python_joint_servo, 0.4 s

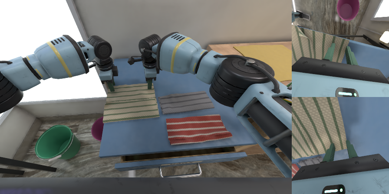R joints 116 -1 -93 46 -91 84 -49, 635 -17 139, 0 0 -100, 99 10 0, 36. L joints 114 27 -89 73 85 -87 -37, 613 173 143, -1 0 -100, 99 11 -1, 34. Torso joints 357. Base. Head 0 52. Camera 206 0 572, 62 0 -79, 0 -100 0
right.servo_j([2.019, -0.010, -1.628, 0.797, -1.588, 1.471, -0.862])
right.gripper.move(0.036)
left.servo_j([1.989, 0.467, -1.552, 1.275, 1.491, -1.511, -0.654])
left.gripper.move(0.034)
torso.move(0.357)
base.move(0.000, 0.000, 0.000)
head.move(0.000, 0.906)

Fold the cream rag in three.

right.servo_j([2.009, -0.016, -1.632, 0.785, -1.592, 1.463, -0.868])
left.servo_j([1.977, 0.465, -1.553, 1.268, 1.483, -1.501, -0.657])
